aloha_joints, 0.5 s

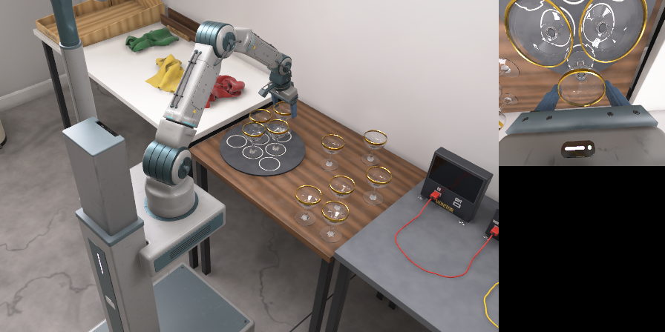R joints -17 42 -15 89 12 37 2, 678 70 130, 24 -1 -97, 6 100 0, 83. Torso joints 489. Base. Camera -602 -916 1220, 56 51 -65, 69 -73 3
[-0.300, 0.728, -0.257, 1.551, 0.216, 0.654, 0.027, 0.76, 0.489, 0.000, 0.000, 0.000]

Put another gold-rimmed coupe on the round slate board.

[-0.297, 0.741, -0.249, 1.571, 0.221, 0.619, 0.022, 0.66, 0.489, 0.000, 0.000, 0.000]
